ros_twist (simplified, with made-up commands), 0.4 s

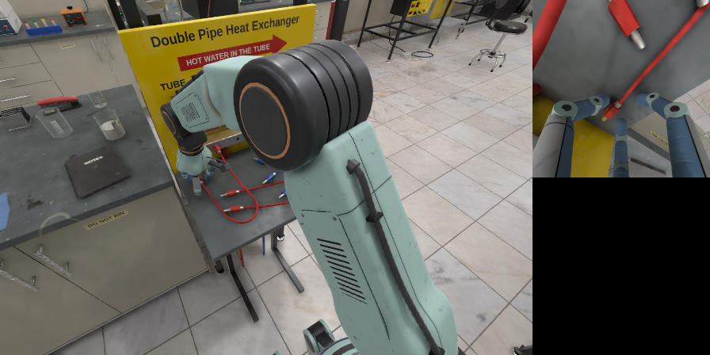R 559 91 942, 19 1 -98, -17 99 -2, 42, tips 0 -28 147, 26 18 148, -24 14 147. Base. Head -31 46. Camera 44 168 1462, 59 -36 -72, -52 -86 0

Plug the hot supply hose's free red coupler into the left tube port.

twist: {linear: {x: 0.026, y: 0.000, z: -0.008}, angular: {x: 0.01, y: -0.02, z: 0.00}}
gripper: {position: 0.039}
thumb: {thumb_x: 0.000, thumb_y: 0.000, thumb_z: 0.000}
index: {index_x: -0.005, index_y: -0.007, index_z: -0.003}
middle: {middle_x: 0.000, middle_y: 0.000, middle_z: 0.000}
cmd_vel: {linear: {x: 0.000, y: 0.000}, angular: {z: 0.000}}
head: {pan: 0.00, tilt: 0.00}
